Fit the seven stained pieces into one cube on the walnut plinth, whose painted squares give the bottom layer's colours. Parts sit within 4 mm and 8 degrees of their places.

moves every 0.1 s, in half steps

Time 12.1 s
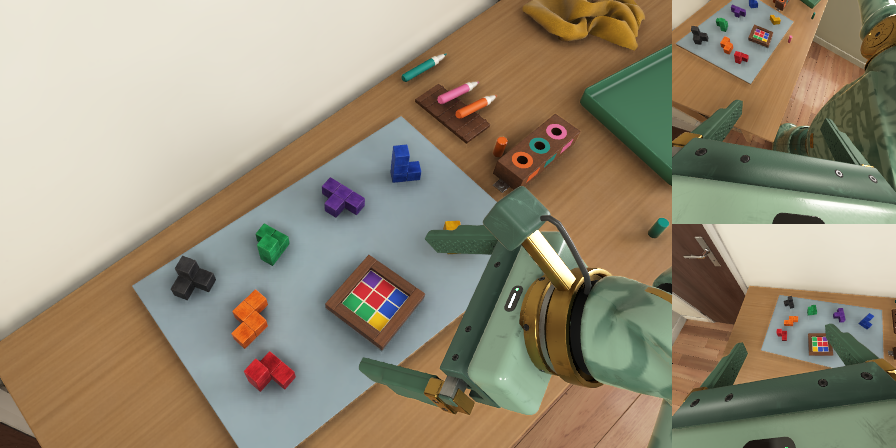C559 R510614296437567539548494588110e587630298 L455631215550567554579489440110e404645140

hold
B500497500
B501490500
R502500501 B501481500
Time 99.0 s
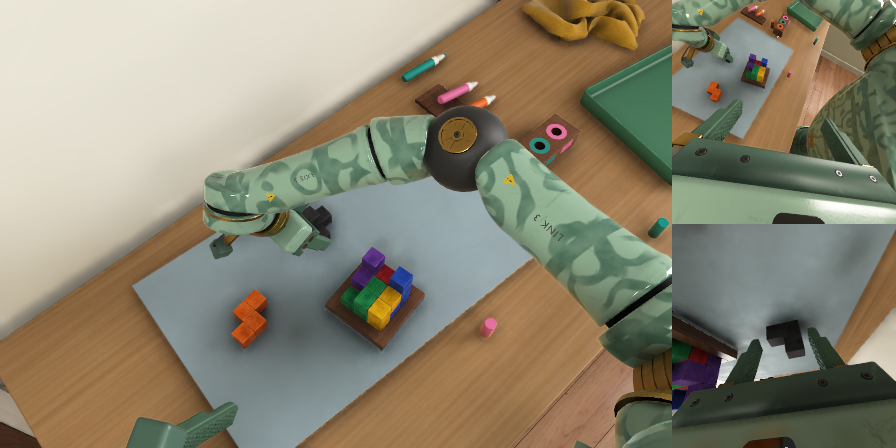C559 R485707368537586534434500575065e532631347 L486631268550567554579489440110e435645194

R507526505
hold
R500502500
hold
hold
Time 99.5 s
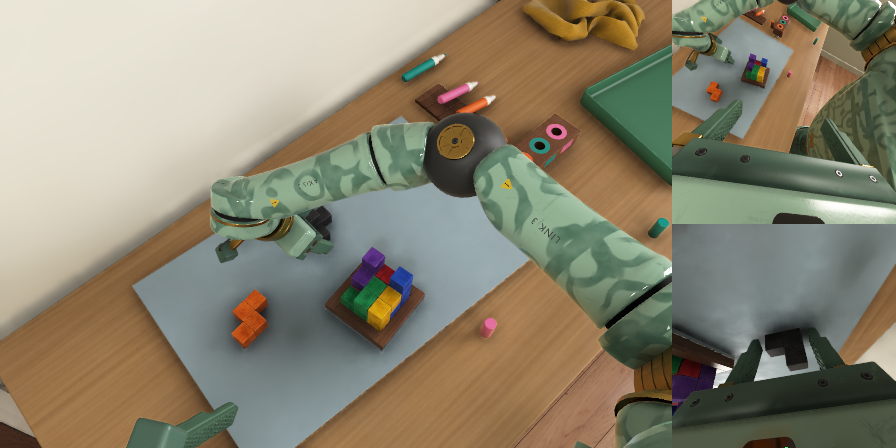C559 R486711368537587534434499575065e532634347 L486631268550567554579489440110e435645194

hold
R502500501500500500481
hold
hold
R501498498
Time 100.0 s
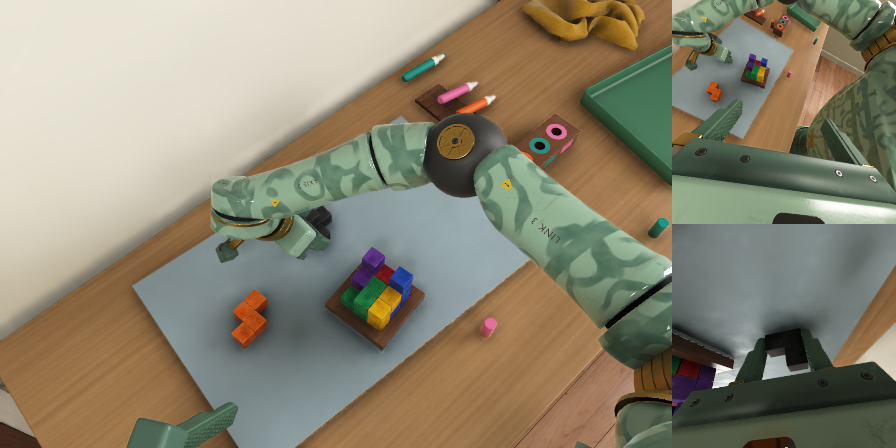C559 R486711368537587534434499575048e532634347 L486631268550567554579489440110e435645194

R501490498
R501476498
R503460493
R508446480
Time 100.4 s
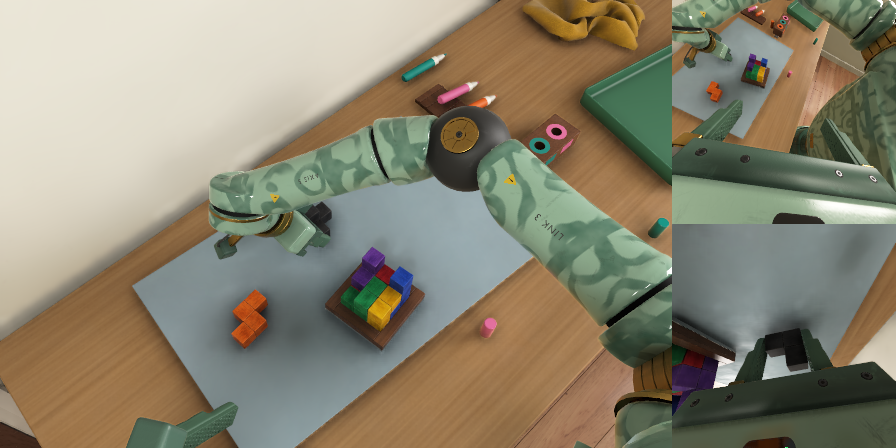C559 R486707368537587534433499575048e533630348 L486631268550567554579489440110e435645194

R512452477
R508474486
hold
hold
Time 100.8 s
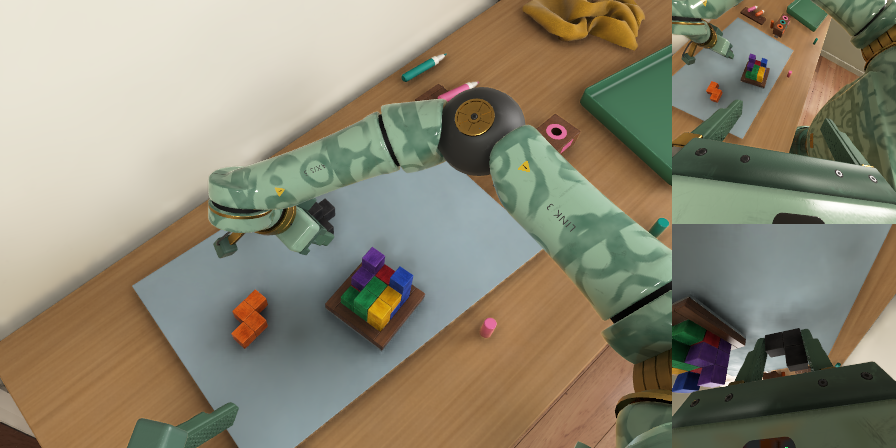C559 R487701365537587534433499575048e535626349 L486631268550567554579489440110e435645194

R500498500
hold
hold
R502474496493500506500
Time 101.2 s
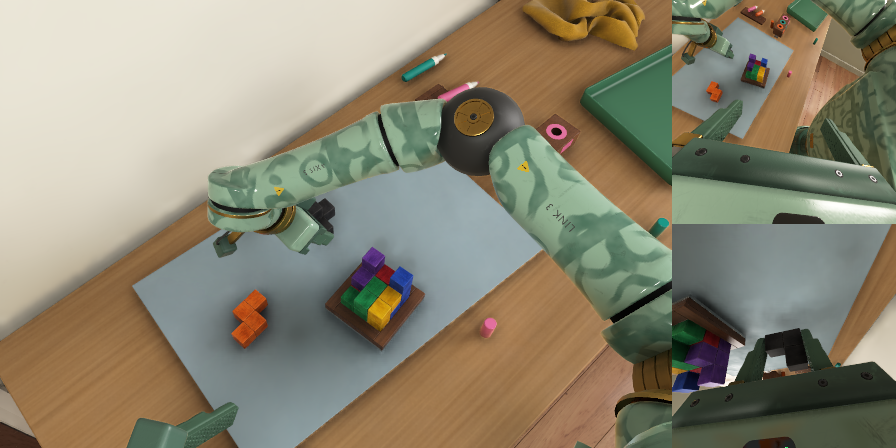C559 R487701365537587534434499575048e535626349 L486631268550567554579489440110e435645194

R500450494487498512500
R502442490480498518500
R503450486474498522500
R504454484470498525500
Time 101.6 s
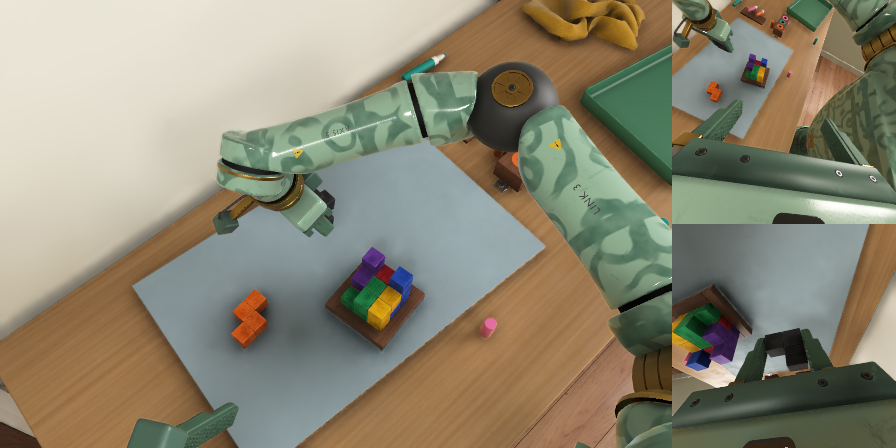C559 R487690363526594521433502574048e544620354 L486631268550567554579489440110e435645194

R506454481470496525500
R506454479472496525500
R509456478473498524500
R512458475473498524500
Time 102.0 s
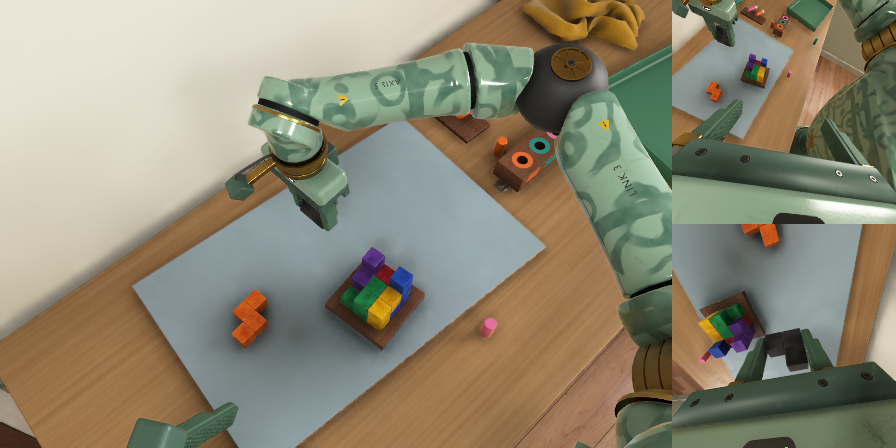C559 R489681359508600501430504571048e557620359 L486631268550567554579489440110e435645194

R514460471472498525500
R517464470472498525500
R519468469472496525500
R521474465472496525500
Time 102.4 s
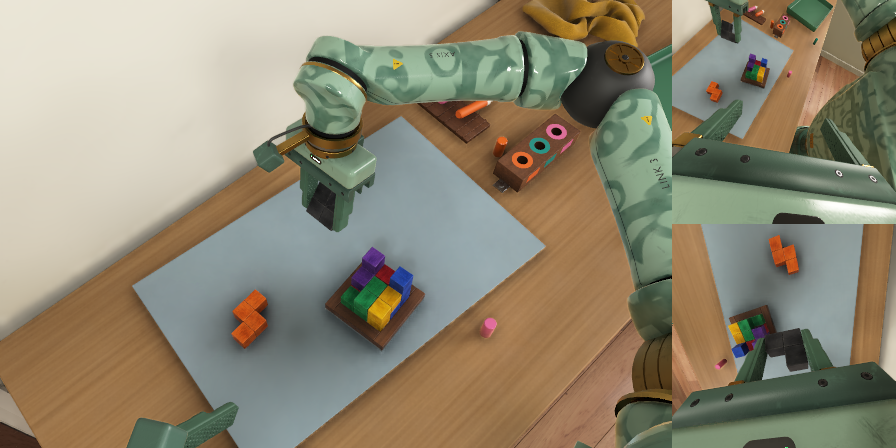C559 R492673352489598481428505569048e571622362 L486631268550567554579489440110e435645194

R524482462472498525500
R525490460472498525500
R527500461472496525500
R523510464474496526500
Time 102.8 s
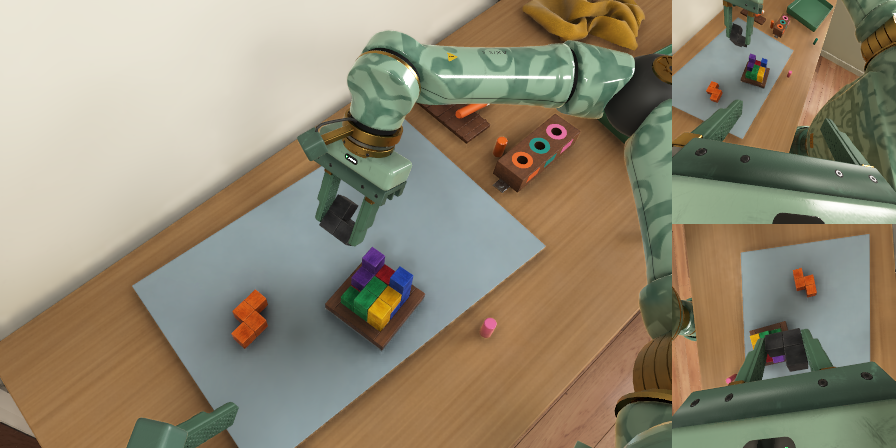C559 R496671345474590465426505567048e585628362 L486631268550567554579489440110e435645194

R520518467474498526500
R518526471474498526500
R518530473474498526500
R514534477473498528500
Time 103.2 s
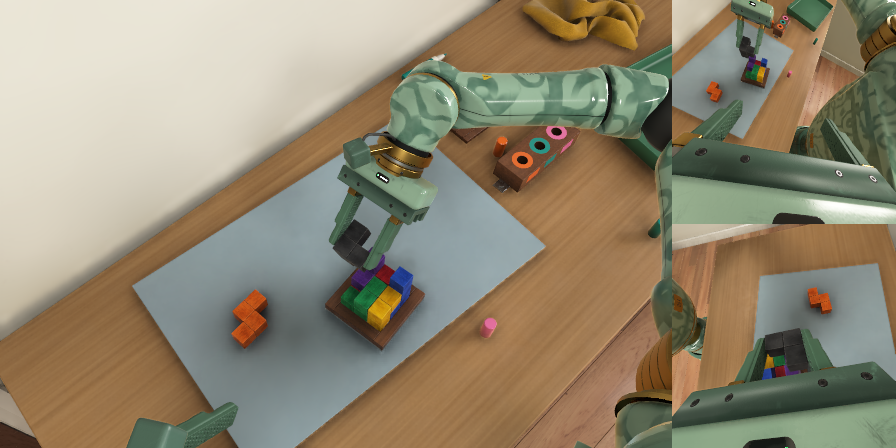C559 R501676338457573446424502564048e597634360 L486631268550567554579489440110e435645194

R510534480473498528500
R509534484475498524500
R505532489478500521500
R502520494488500514500
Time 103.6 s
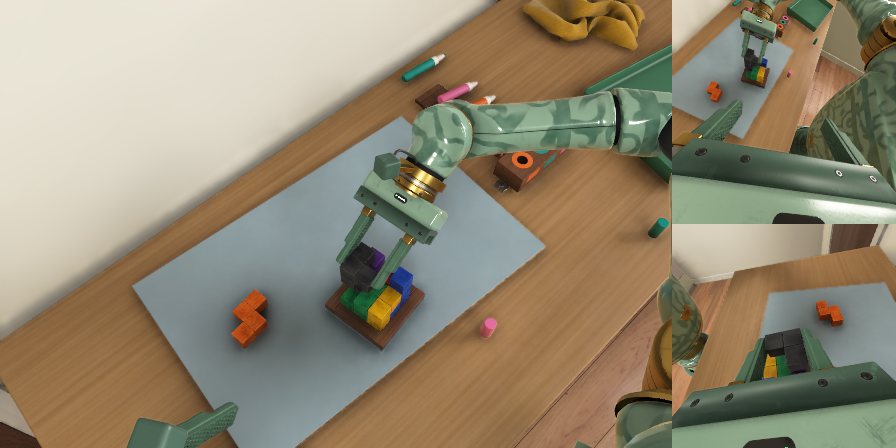C559 R502683335446553434423500564048e602638358 L486631268550567554579489440110e435645194

R502506496
hold
hold
hold
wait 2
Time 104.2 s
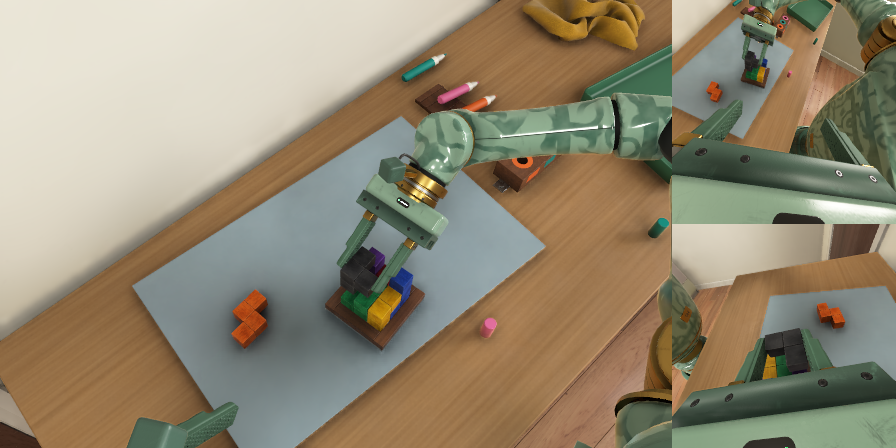C559 R503684334445550434423499563048e603638358 L486631268550567554579489440110e435645194

R498510499498500499500
R498522499
R498528499498498499500
R501526498
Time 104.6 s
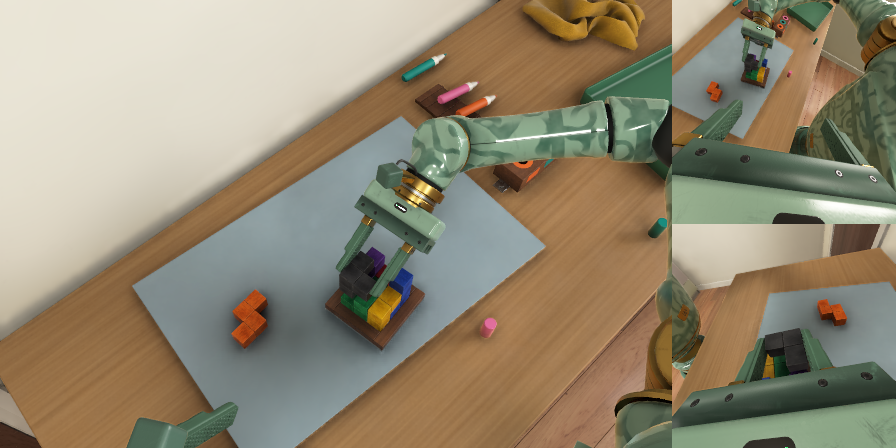C559 R502688334445550433422500563048e601640358 L486631268550567554579489440110e435645194

R503522499500500500500
R503520499
R501514498
R501510498
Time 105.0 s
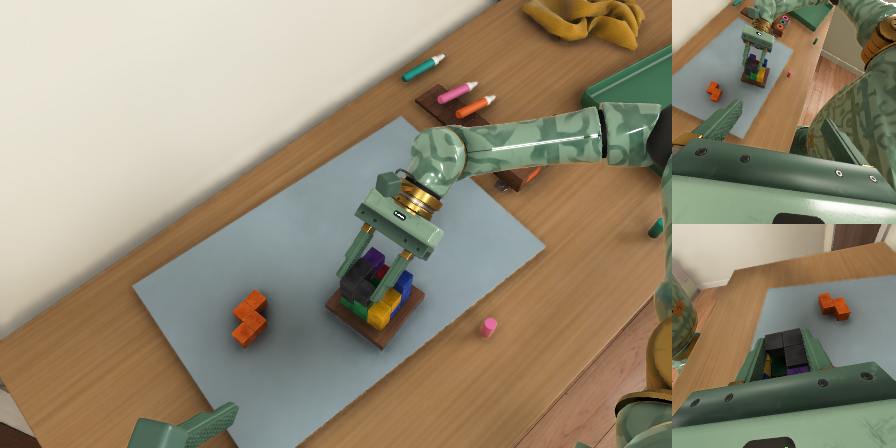C559 R502693334445550433422500563048e600641359 L486631268550567554579489440110e435645194

hold
hold
hold
R500500500
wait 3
R503498499500500500517
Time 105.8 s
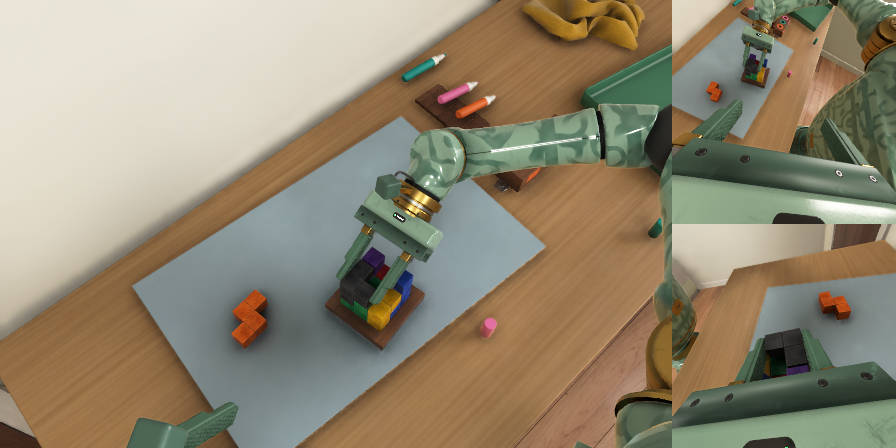C559 R502693334445550433422500563048e600642359 L486631268550567554579489440110e435645194

hold
hold
R500500500
R503490503
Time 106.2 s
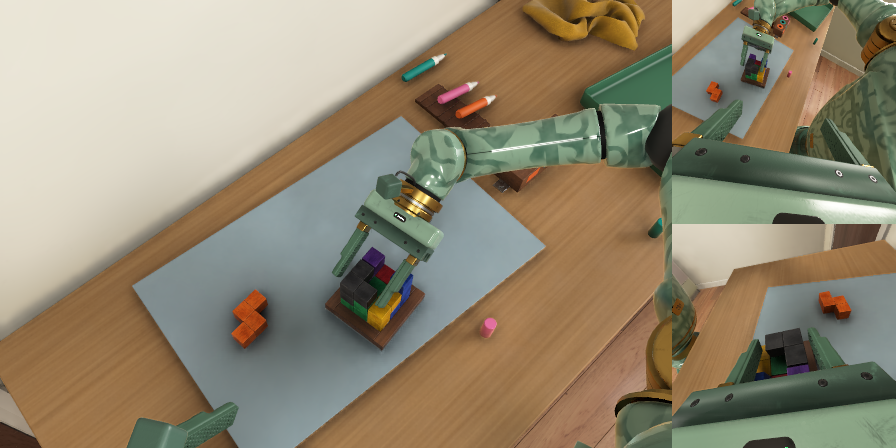C559 R503693334446550432422500563065e600641359 L486631268550567554579489440110e435645194

R511472511
R507458514506500496500
R491454511514500486500
R471464508522500479500
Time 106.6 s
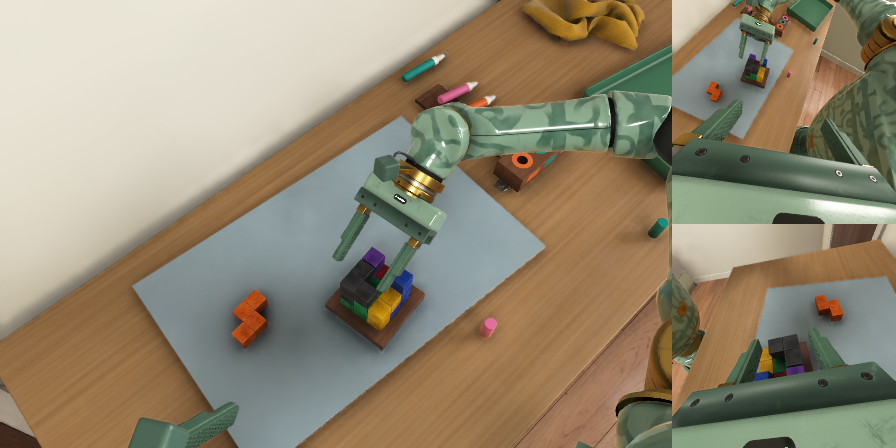C559 R502685337449558436422501563065e601639359 L486631268550567554579489440110e435645194

R454482501527502476500e444482516
R444498494527502476500
R439506490529502477500
R440516488530502475500
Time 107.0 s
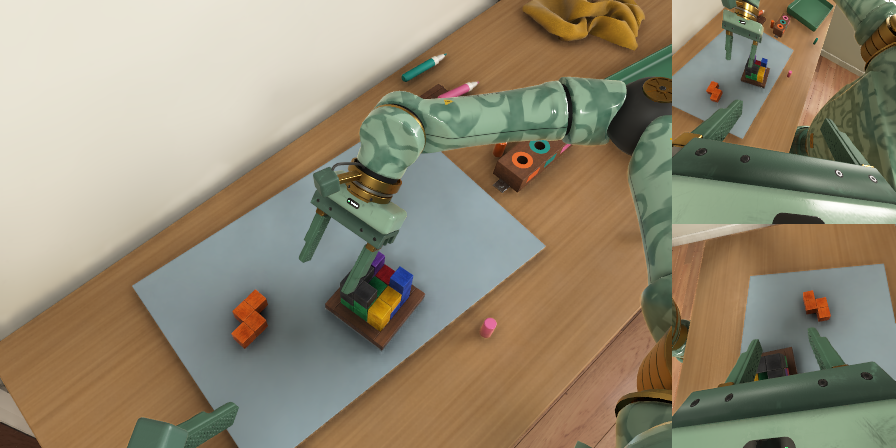C559 R490685336460577451423501564065e587636362 L486631268550567554579489440110e435645194

R440520488530502475500
R443524487527502476500
R444528488527502476500
R446532489529502477500
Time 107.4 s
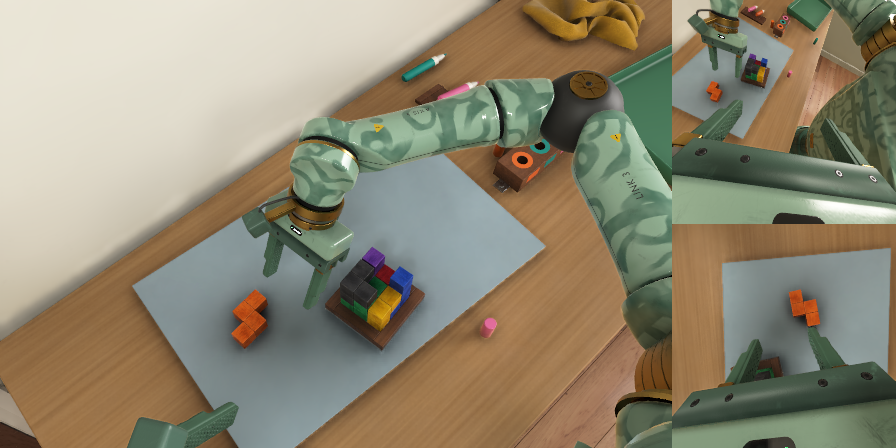C559 R478691333475592468424502565065e566632361 L486631268550568554579489440110e435645194

R448534490529502477500
R448538490529502477500
R452540491530502475500
R458540491529500477500
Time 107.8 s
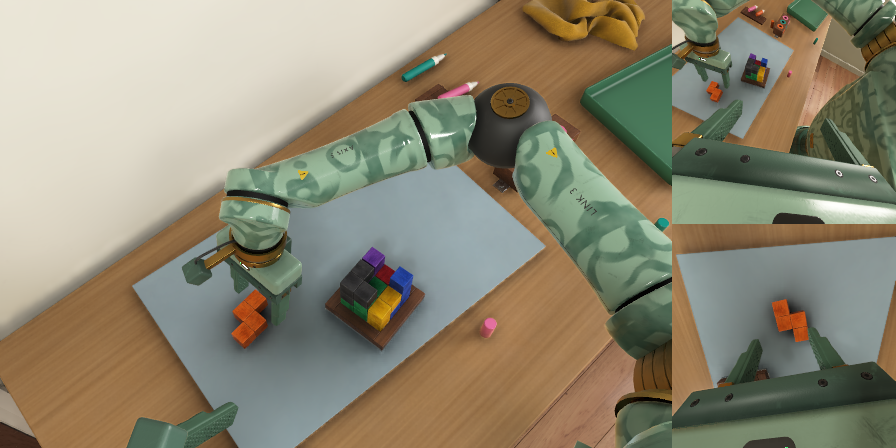C559 R468698332490599486425502566065e544630354 L486631268550568554579489440110e435645194

R466540495525500480500
R479530498518502488500
R492514499
R500502500503500499500
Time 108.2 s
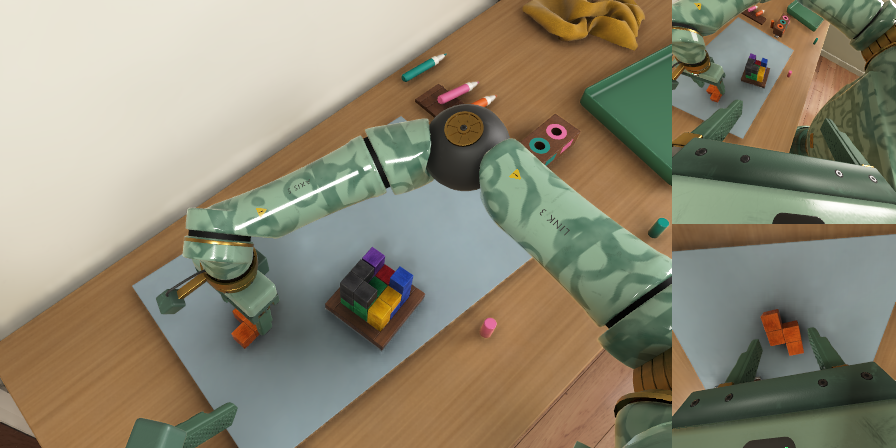C559 R463704331500600500426500567065e531630347 L486631268550567554579489440110e435645194

hold
hold
R501500498
hold
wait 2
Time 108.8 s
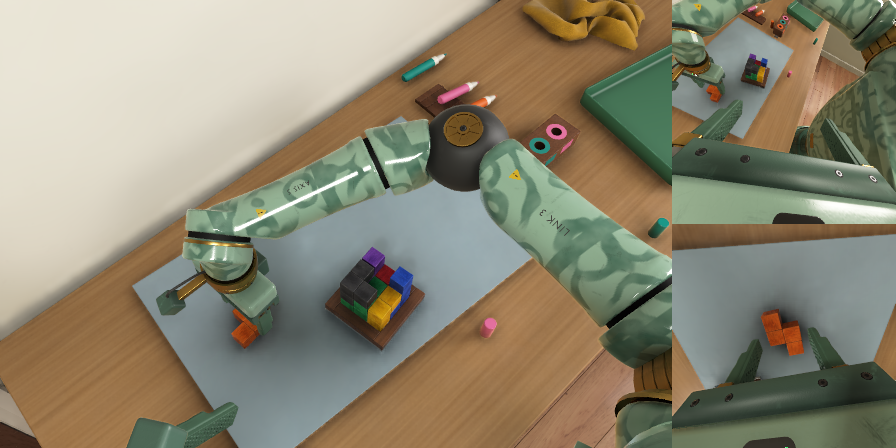C559 R463705331500600500426500567065e531630347 L486631268550567554579489440110e435645194

R502508501
R502518501
R502518501
R501514498
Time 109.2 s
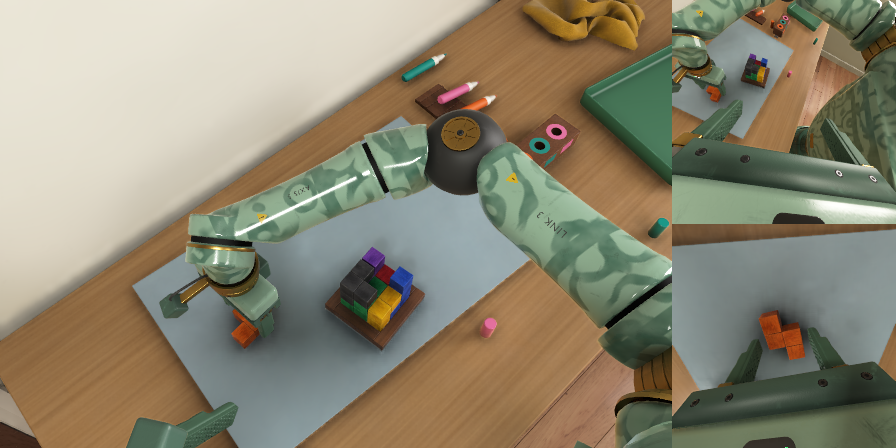C559 R463708331500600500426500567065e531632347 L486631268550567554579489440110e435645194

hold
hold
R502500501
hold
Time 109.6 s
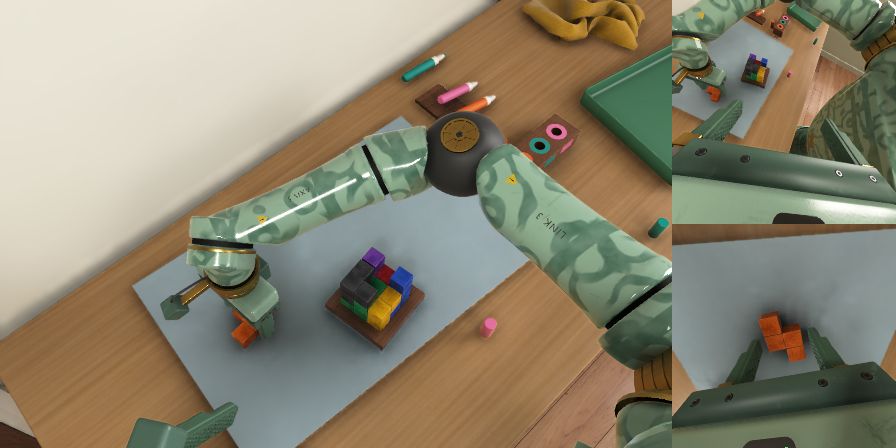C559 R463709331500600500426500567065e531632347 L486631268550567554579489440110e435645194

hold
hold
R501498498500500500481
hold
hold
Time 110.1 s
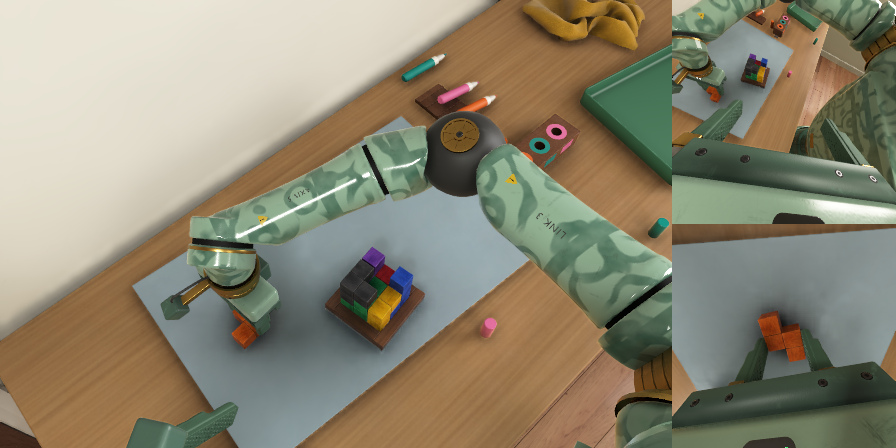C559 R463709331500600500426500567048e531632347 L486631268550567554579489440110e435645194

hold
R500490500
R500478500
R508460501
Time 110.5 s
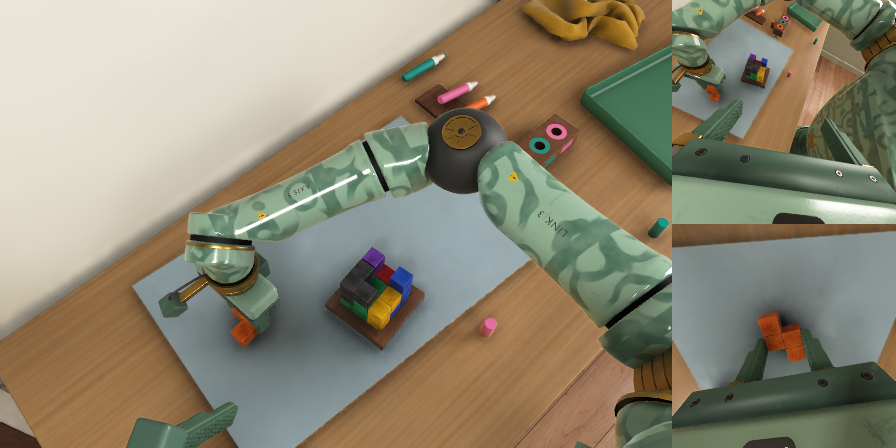C559 R463706331500600500426500567048e531631347 L486631268550567554579489440110e435645194

R523446501
R527452502
R514476502
hold
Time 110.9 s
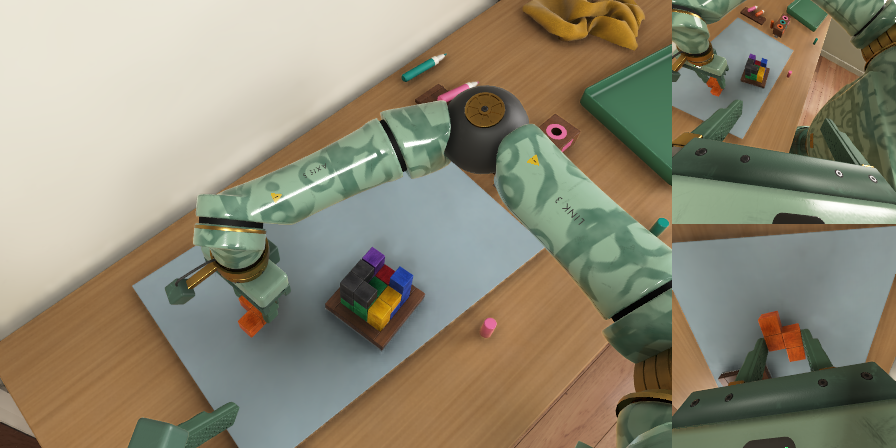C559 R467698331500600500426500567048e535626350 L486631268550567554579489440110e435645194

R501500498
hold
hold
R500498500
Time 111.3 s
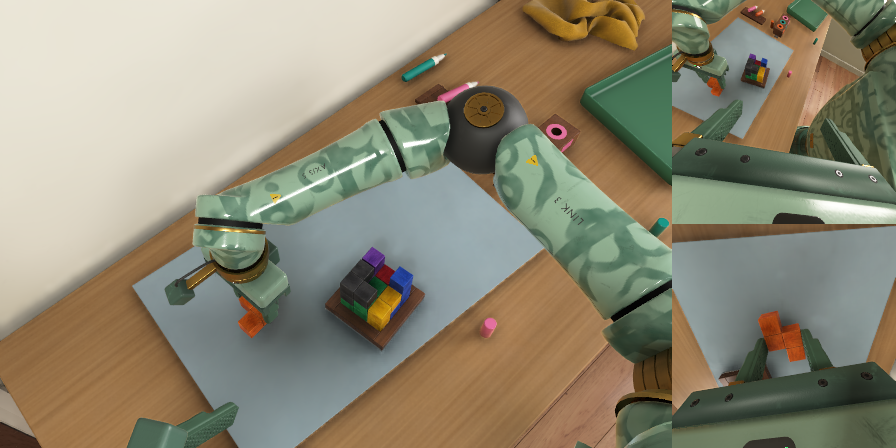C559 R467698331500600500426500567048e535626350 L486631268550567554579489440110e435645194

R509482499
R528452501500498500500
R548430504
R565428505500496500500
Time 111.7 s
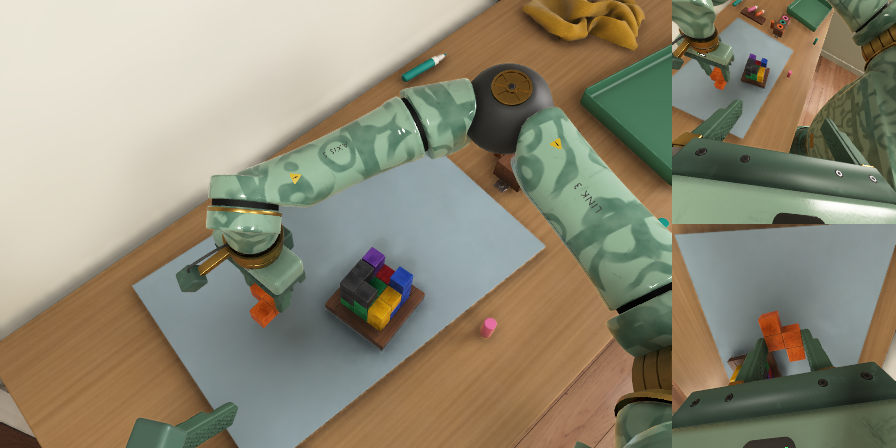C559 R472690332500600500425500566048e541621352 L486631268550567554579489440110e435645194

R576440505
R584450506
R589462509498498499500
R594474508500496500500
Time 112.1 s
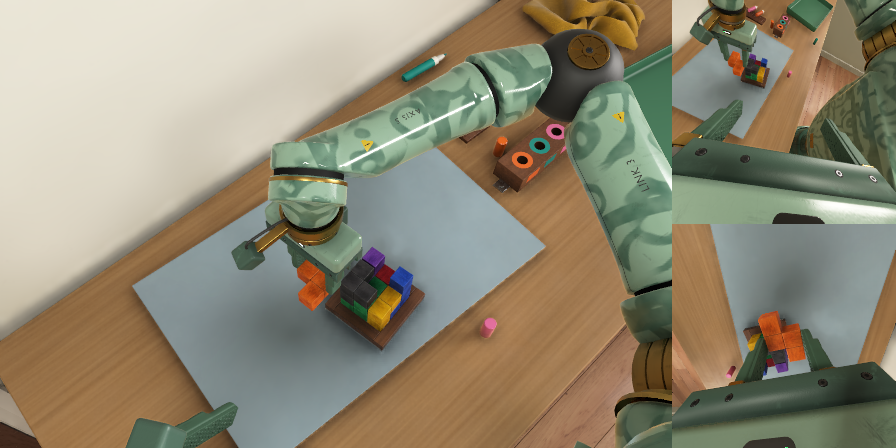C559 R491678334499600500424500565048e558615358 L486631268550567554579489440110e435645194

R596490509501496498500
R594508508
R579522507499498497500
R557528504
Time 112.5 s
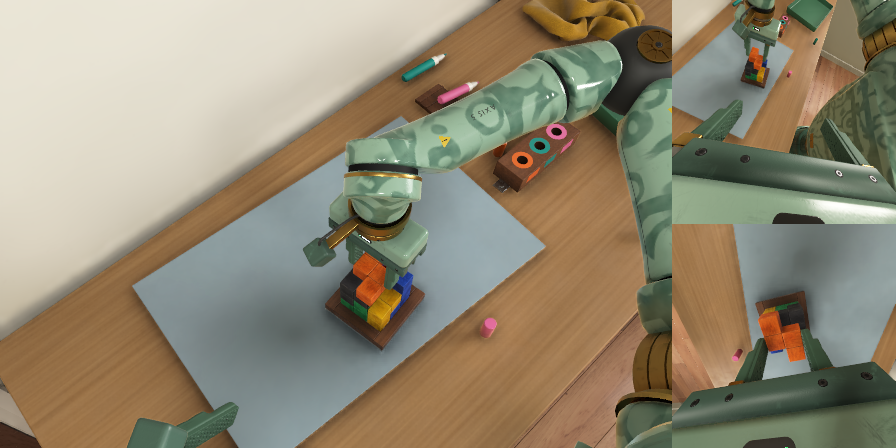C559 R508680335499600500422499563048e576617361 L486631268550567554579489440110e435645194

R534524501
hold
hold
hold
hold
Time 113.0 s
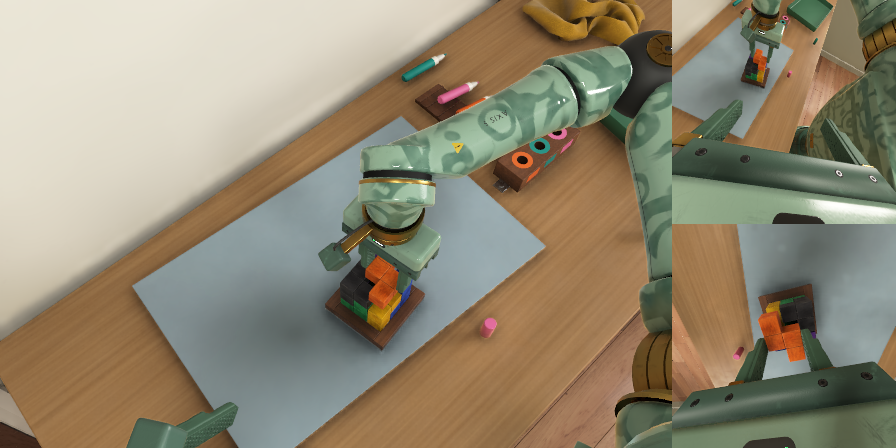C559 R512683336500600500422500563048e579618361 L486631268550567554579489440110e435645194

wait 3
R502508501
R502518501e502498501
R502522501e496504500
R500518500e497506501
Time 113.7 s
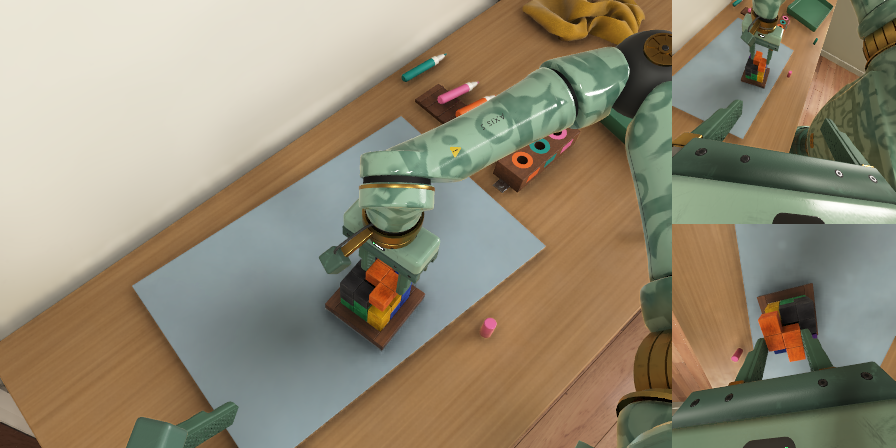C559 R512686336500600500422500563048e579619361 L486631268550567554579490440110e435645194

R501518498
R500516500
R503516499
R500512500
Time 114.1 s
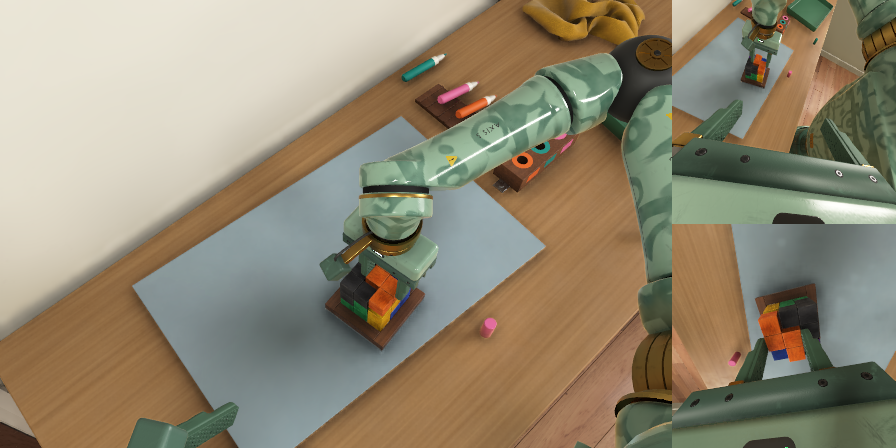C559 R512690336500600500422500563048e579620362 L486631268550567554579489440110e435645194

hold
hold
hold
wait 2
R501498498500500500506
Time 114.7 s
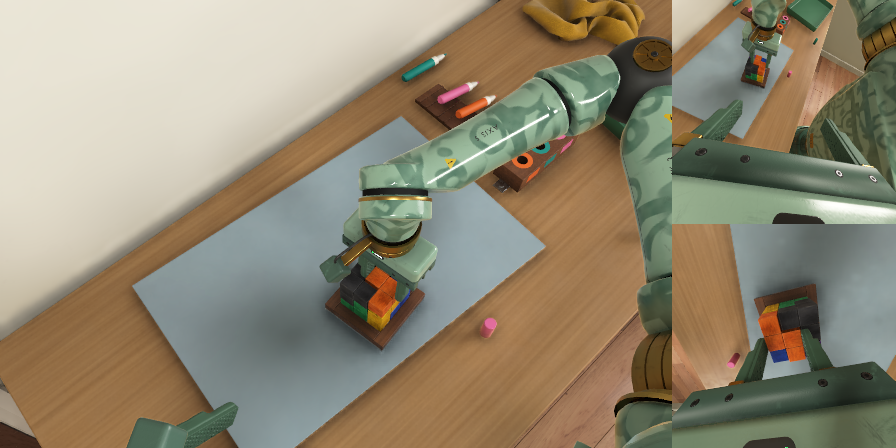C559 R512691336500600500422500563048e578621362 L486631268550567554579489440110e434645194

hold
hold
R500500500
R500490500
R500472500
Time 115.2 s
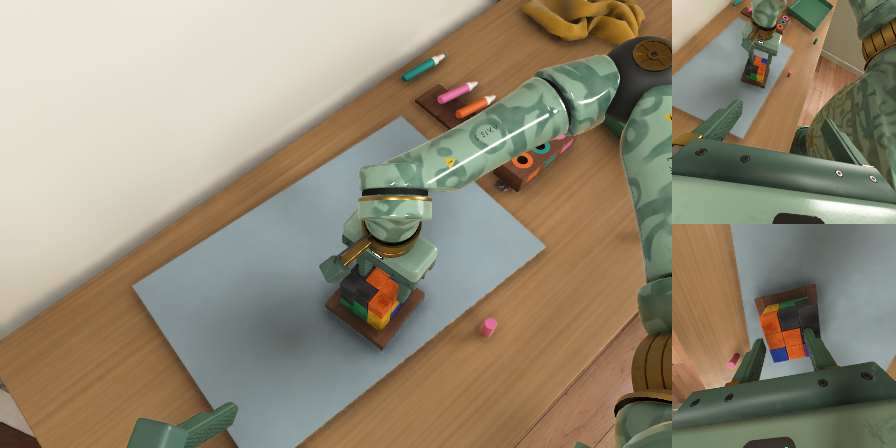C559 R512690336500600500422500563054e578621362 L486631268550567554579489440110e434645194

R488452504502500505500
R467436506504500510500
R446434510508500512500
R426442513507500514500
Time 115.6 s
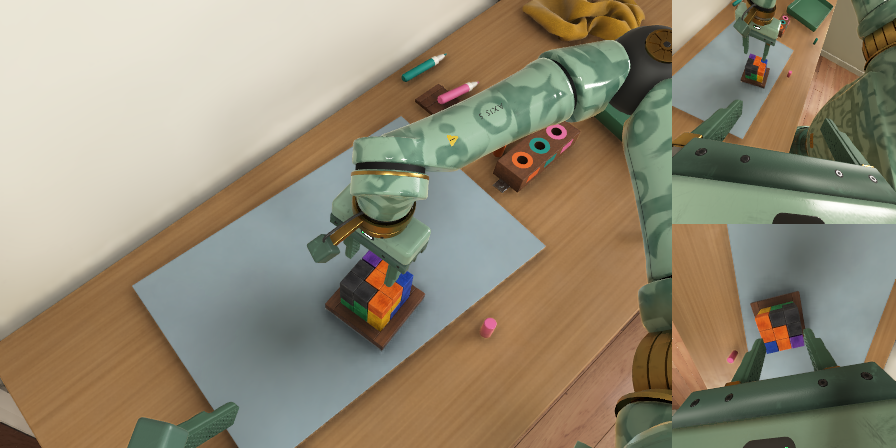C559 R507680337495600502422495563054e576616361 L486631268550567554579489440110e435645194

R411458516507500516500
R404472517508500516500
R402484518508500516500
R402490518509500515500
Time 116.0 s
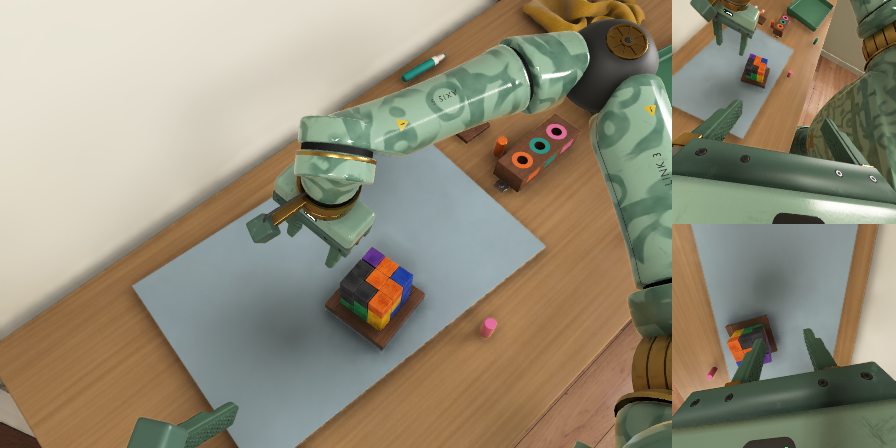C559 R488672340485599508424483562054e564613359 L486631268550567554579489440110e434645194

R399492519508500516500
R400492517508500516500
R409488517507500516500
R423484514505500513500
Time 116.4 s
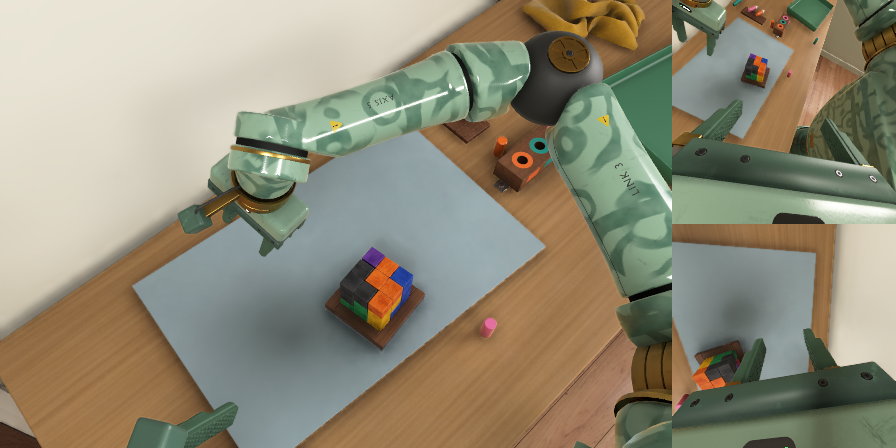C559 R465670344474596513426471561054e550613355 L486631268550567554579489440110e434645194

R449488509505500509500
R479494504504500506500
R495498502
hold
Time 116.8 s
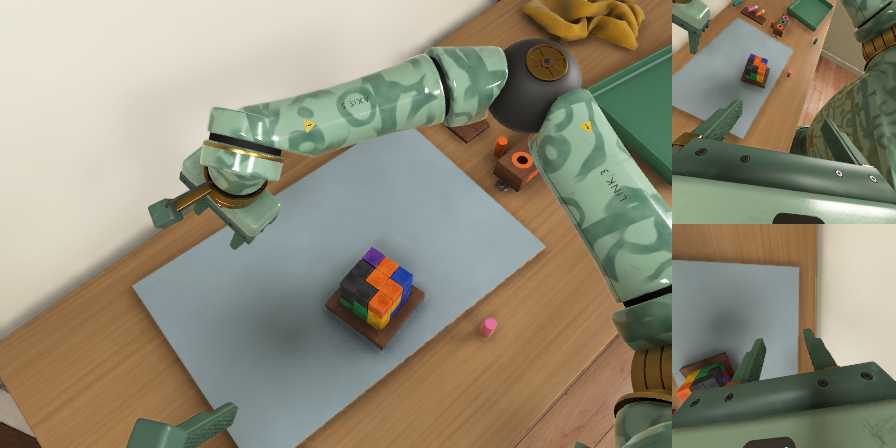C559 R458668346469594515428467560054e546613353 L486631268550567554579489440110e434645194

hold
hold
hold
hold
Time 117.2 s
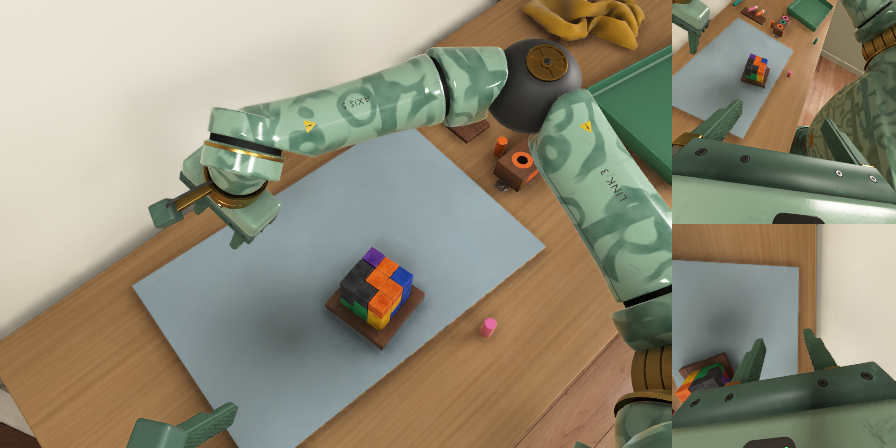C559 R458668346469594515428466560054e546613353 L486631268550567554579489440110e434645194

hold
hold
hold
hold
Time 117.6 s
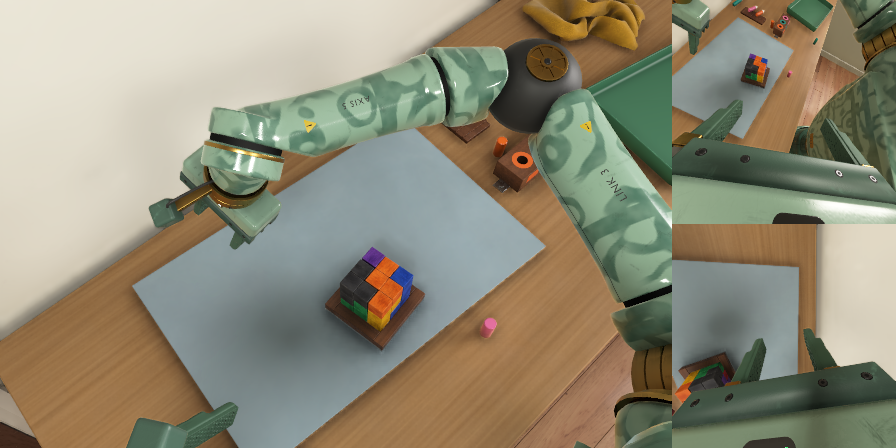C559 R458668346469594515428466560054e546613353 L486631268550567554579489440110e434645194

done
